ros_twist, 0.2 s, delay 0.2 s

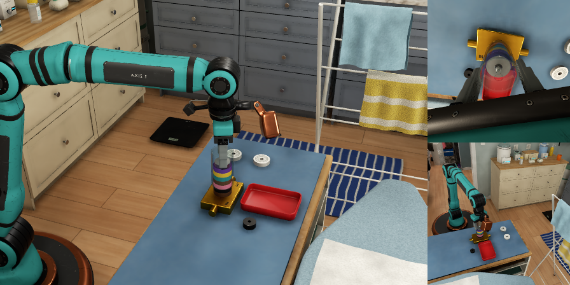R 740 -67 154, 0 0 -100, -6 100 0, 58. Camera 759 -1250 937, -3 85 -53, 100 3 -1

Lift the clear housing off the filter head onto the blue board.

twist: {linear: {x: 0.003, y: -0.003, z: 0.186}, angular: {x: 0.00, y: 0.00, z: 0.00}}
gripper: {position: 0.049}
